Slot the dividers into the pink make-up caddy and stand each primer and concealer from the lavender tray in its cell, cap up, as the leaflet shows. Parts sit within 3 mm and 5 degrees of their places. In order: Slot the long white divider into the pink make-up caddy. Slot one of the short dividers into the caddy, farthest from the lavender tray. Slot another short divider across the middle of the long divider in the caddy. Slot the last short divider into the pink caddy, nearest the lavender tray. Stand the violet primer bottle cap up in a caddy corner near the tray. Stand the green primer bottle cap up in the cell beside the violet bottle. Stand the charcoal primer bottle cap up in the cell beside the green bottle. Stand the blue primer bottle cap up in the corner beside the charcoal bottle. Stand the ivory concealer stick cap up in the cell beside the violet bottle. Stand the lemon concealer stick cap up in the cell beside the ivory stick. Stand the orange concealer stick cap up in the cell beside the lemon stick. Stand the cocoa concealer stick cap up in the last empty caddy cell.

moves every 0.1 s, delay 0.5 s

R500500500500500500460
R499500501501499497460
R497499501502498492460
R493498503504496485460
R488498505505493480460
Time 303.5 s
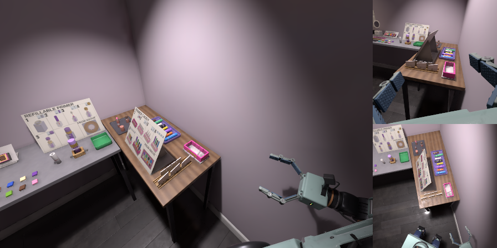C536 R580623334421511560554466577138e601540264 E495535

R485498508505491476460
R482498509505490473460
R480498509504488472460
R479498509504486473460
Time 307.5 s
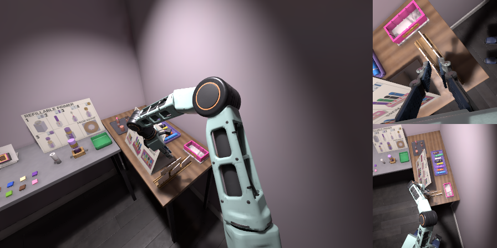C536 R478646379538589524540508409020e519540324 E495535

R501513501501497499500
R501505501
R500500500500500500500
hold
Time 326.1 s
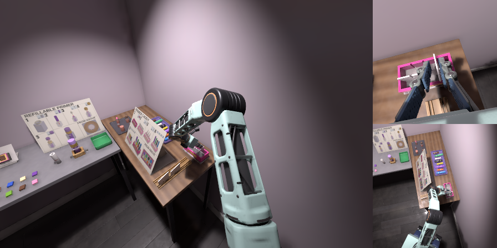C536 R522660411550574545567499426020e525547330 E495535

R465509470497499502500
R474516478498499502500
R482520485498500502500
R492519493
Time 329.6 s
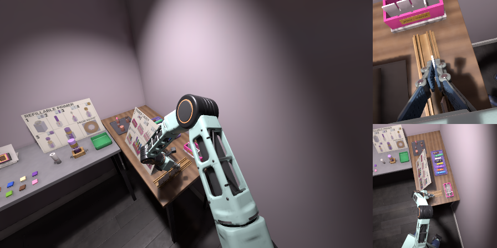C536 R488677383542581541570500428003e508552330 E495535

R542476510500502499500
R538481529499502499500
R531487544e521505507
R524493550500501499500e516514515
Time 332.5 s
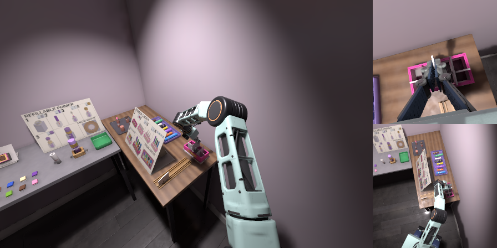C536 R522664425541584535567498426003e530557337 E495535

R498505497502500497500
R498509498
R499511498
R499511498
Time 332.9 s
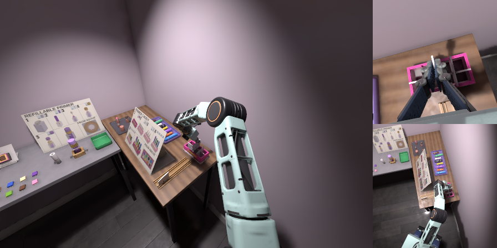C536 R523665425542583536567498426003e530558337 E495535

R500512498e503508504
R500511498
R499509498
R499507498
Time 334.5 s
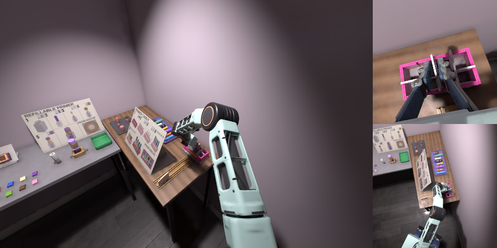C536 R522674424545581539567498426020e527563339 E495535

R493469486
R490468473499500500500
R487471459499500501500
R485478449499500502500e502463475
R483485444498500501500e501467475
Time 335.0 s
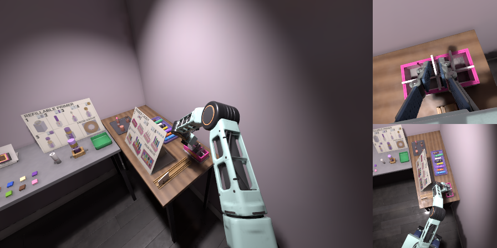C536 R522671424545581538567498426020e527562339 E495535

R482488443497500501500
R478491444
R475492444498500502500
R470494446497500502500
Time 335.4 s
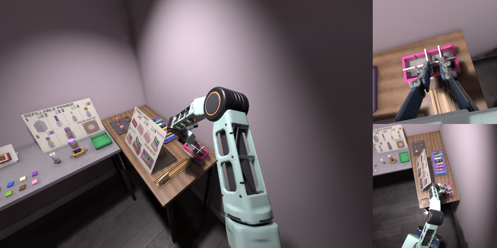C536 R517658410544581539568499426020e527548331 E495535

R466496450497500502500
R457500459497500502500
R450503469497500503500e482507504
R448509484496500503500
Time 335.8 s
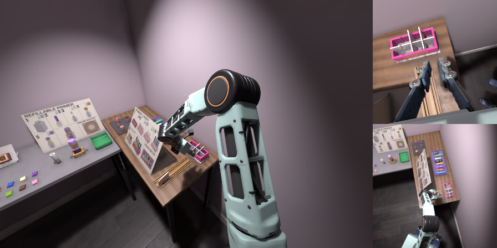C536 R508653385541583538568499427020e525534320 E495535

R451515497497499503500
R461520504498499502500
R474523506499500502500
R488522506499500502500
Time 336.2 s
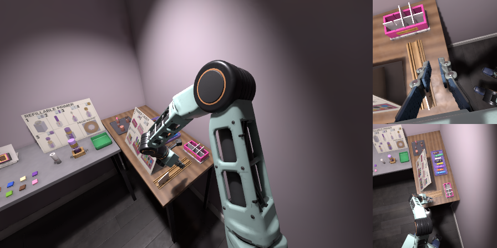C536 R491652366538585536569500428020e519528312 E495535

R497517504
R501509501
hold
hold
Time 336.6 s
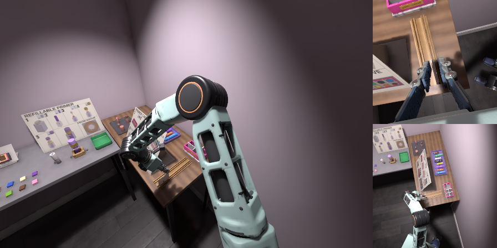C536 R472659365535588533569499428020e509537319 E495535

hold
R501507501
R502515503500499500500
R502518503
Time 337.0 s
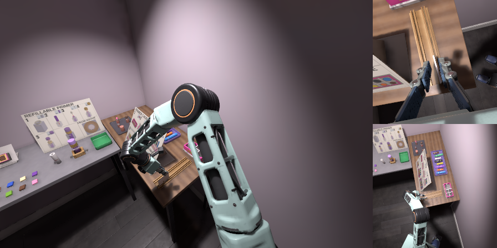C536 R471665366534588532569500428020e506542323 E495535

R502518502
R502517502
R502516502
R501510501
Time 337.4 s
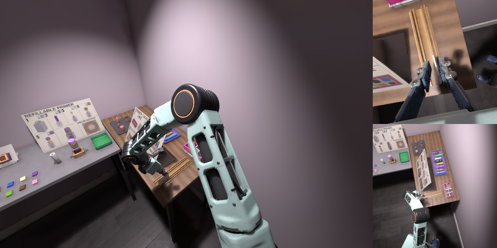C536 R471667367534588533570500428020e506543323 E495535

hold
hold
hold
R500500500500500500480
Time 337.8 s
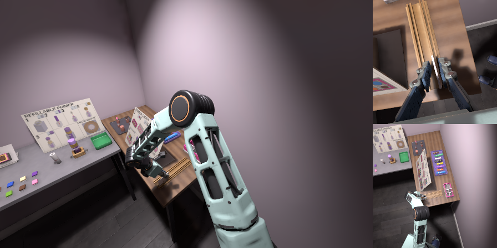C536 R472675368534588533570500429020e504547326 E495535

hold
hold
hold
hold
hold
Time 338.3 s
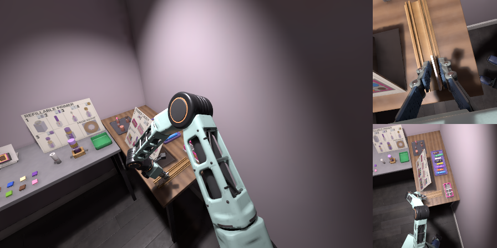C536 R472676368533588533570500429020e503549327 E495535

hold
hold
R500489500e506495498
R501477501e510487494
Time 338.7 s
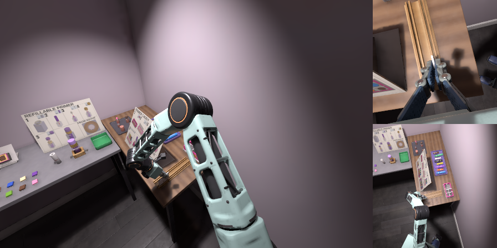C536 R472676368533588533570500429003e503549327 E495535

R503464502500499500500e514478489
R505456503500497500500e519472484
R510448504500496500500
R514445506499496500500
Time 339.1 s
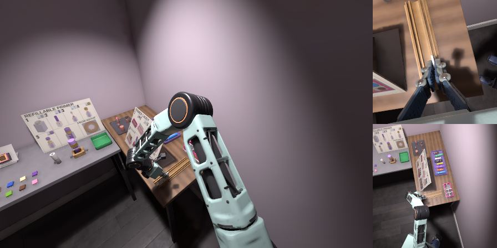C536 R472676368534588533570500429003e503549326 E495535

R518445508499495500500
R521446511499494500500
R523446512499493500500
R525447512499493500500
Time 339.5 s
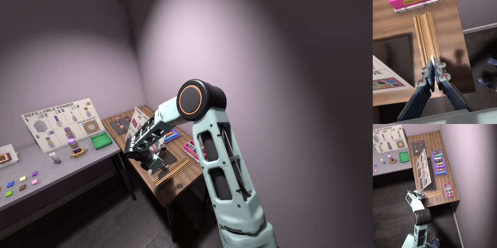C536 R474659368532588534572501431003e510540322 E495535

R526447513500492500500
R528448513500492500500
R529449514500492499500
R529452515500491499500
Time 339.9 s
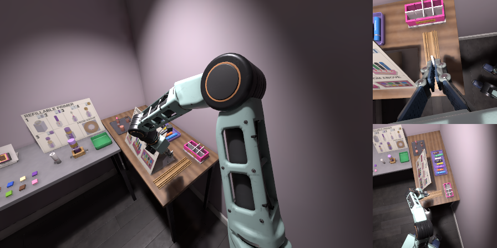C536 R482635372528589536578500437003e522525309 E495535

R528455514500491500500
R527458513500492500500
R524465511500493499500
R520472510500493499500
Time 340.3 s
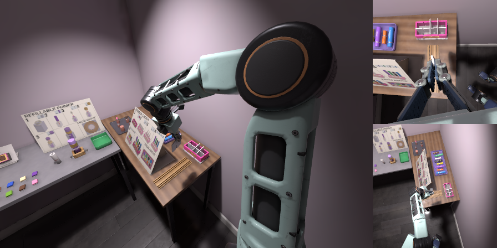C536 R494612377523590538585500447003e532516293 E495535

R514481507500495500500
R509487504501497500500
R505494502501498499500
hold
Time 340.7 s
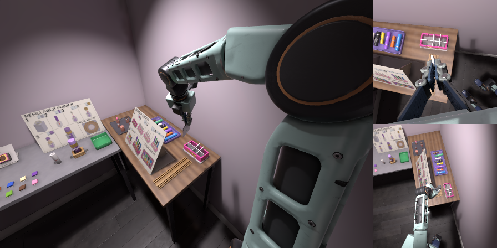C536 R506592383518590540591500458003e535511281 E495535

hold
hold
R500500500
B500502500
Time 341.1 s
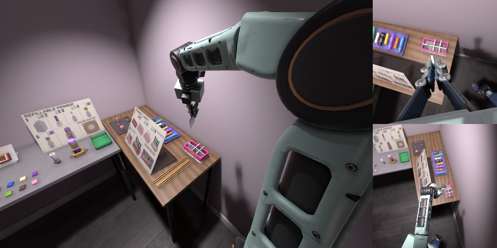C536 R511585385515590541594500465003e536510277 E495535

B501505500
B502509500
B503512500
B503516500
B503519500
B504522500
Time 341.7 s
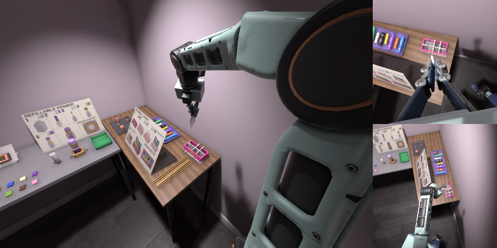C536 R511585385516590541594500465003e536510277 E495535

B505524500
B506527500
B506530500
B506532500
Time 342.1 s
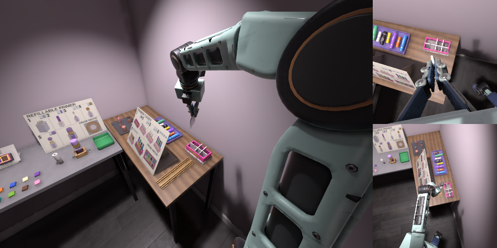C536 R511585385516590541594500465003e536510277 E495535

B506533500
B507535500
B508537501
B508538501
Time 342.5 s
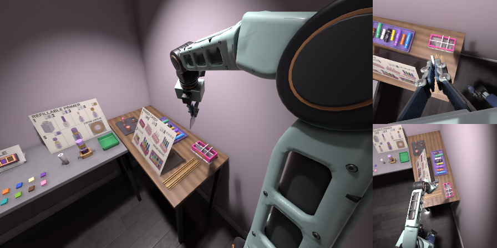C536 R511585385516590541594500465003e536510277 E495535

B507538500
B507538500
B508538500
B508537500
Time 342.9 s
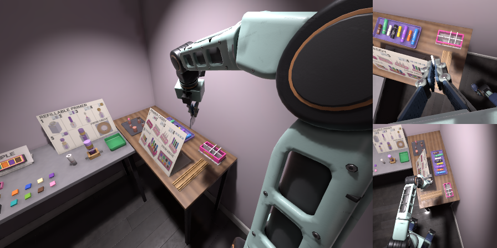C536 R511585385516590541594500465003e536510277 E495535

B507537500
B507537500
B507535500
B507533500
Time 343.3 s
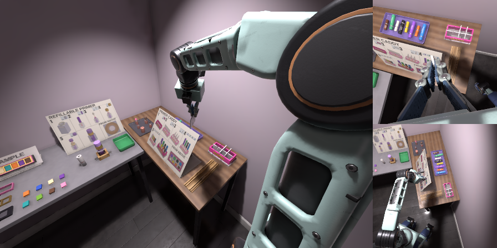C536 R511585385516590541594500465003e536510277 E495535

B506531500
B506529500
B505526500
B505524500
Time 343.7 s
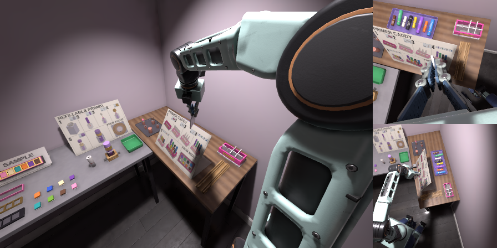C536 R512585385516590541594500465003e536510277 E495535

B504521500
B503518501
B503514501
B502511500
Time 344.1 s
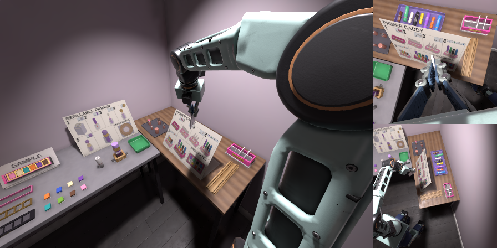C536 R512585385516590541594500465003e536510277 E495535

B501507499
B501504500
B501502499
B502503495
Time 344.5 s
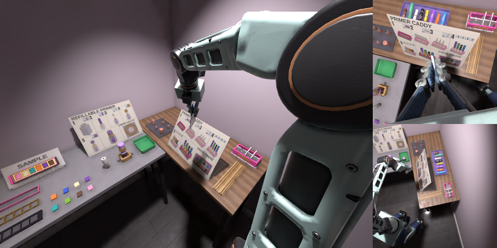C536 R512585385516590541594499465003e536510277 E495535

B505507490
B508511485
B511514480
B514517476
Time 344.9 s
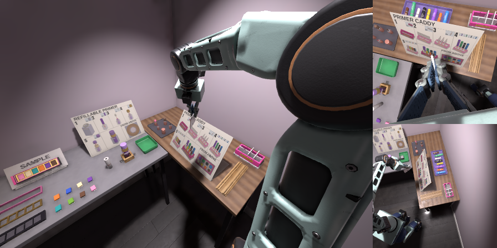C536 R512585385516590541594500465003e536510277 E495535

B516520471
B519523466
B521525462
B523528459
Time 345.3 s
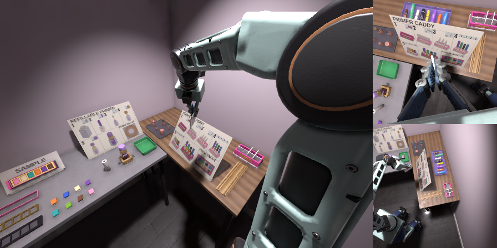C536 R511585385516590542594500465003e536510277 E495535

B524530456
B526532453
B527533450
B529535447
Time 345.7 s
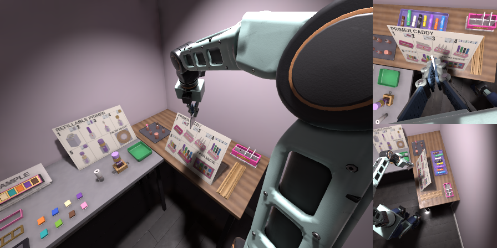C536 R512585385516590541594500465003e536510277 E495535

B530536446
B531536447
B531537445
B531536445
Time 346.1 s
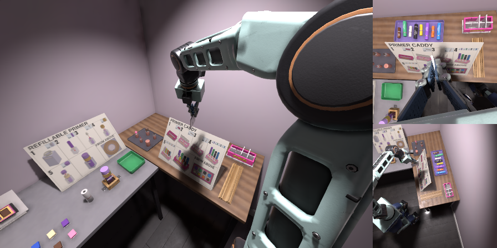C536 R512585385516590541594500465003e536510277 E495535

B531536445
B530535447
B529535448
B528534449
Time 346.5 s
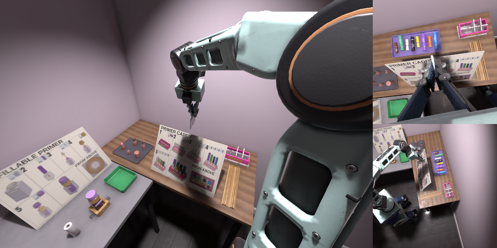C536 R512585385516590541594500465003e536510277 E495535

B527533451
B525531454
B523529458
B522526461
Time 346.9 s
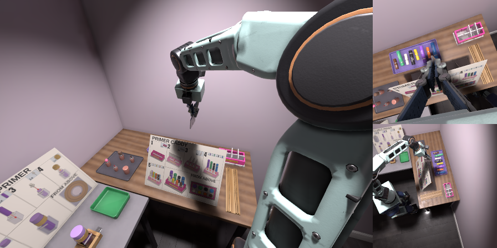C536 R512585385516590541594500465003e536510277 E495535

B519523465
B517521468
B514518473
B512515478
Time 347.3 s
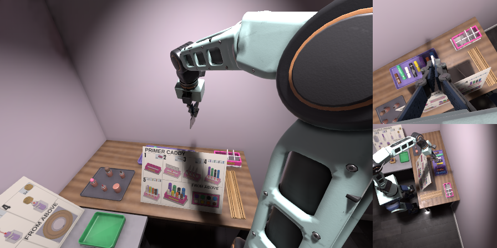C536 R512585385516590541594500465003e536510277 E495535

B509512484
B506509488
B503505493
hold
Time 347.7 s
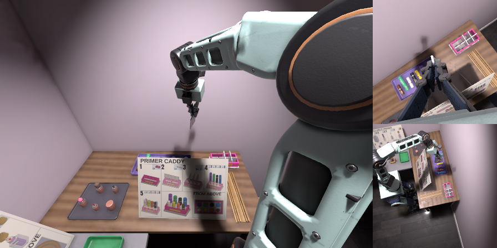C536 R512585385516590541594500465003e536510277 E495535

hold
hold
hold
E500501
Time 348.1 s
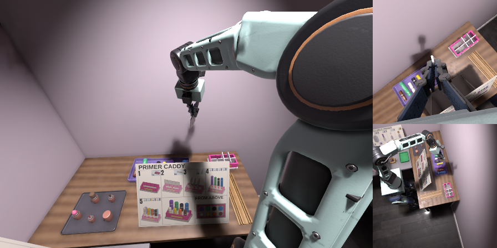C536 R512585385516590541594500465003e536510277 E495535

E496514
E489538
E483563
E480572
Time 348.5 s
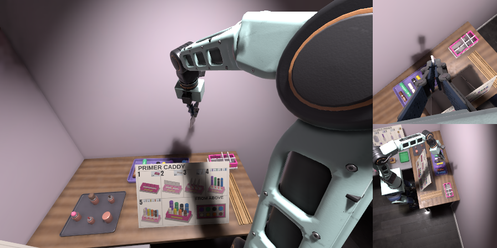C536 R512585385516590541594500465003e536510277 E495535

E484557
hold
hold
hold
hold
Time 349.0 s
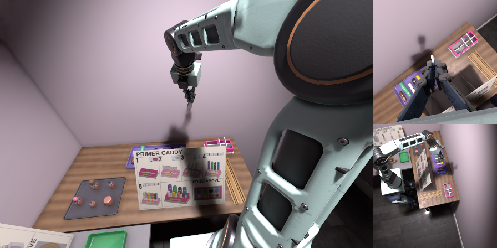C543 R506582386514590542595500469003e534507279 E493543

hold
hold
R501501501
R506506503500497500500
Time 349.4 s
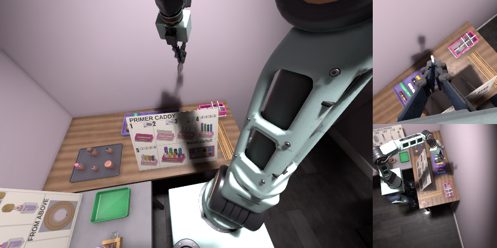C554 R497577388512590543597500474003e531503283 E490554

R513514507500495500500
R522523512501493500500
R527531516501491500500
R532538518501490500500
R533541519501491500500
R533544518502491500500
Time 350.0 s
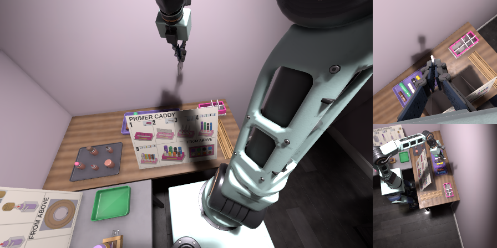C555 R498578389511590543597499476003e531503283 E490554

R532546517502491500500
R530547516502491500500
R527548515501492500500
R525551514501493500500
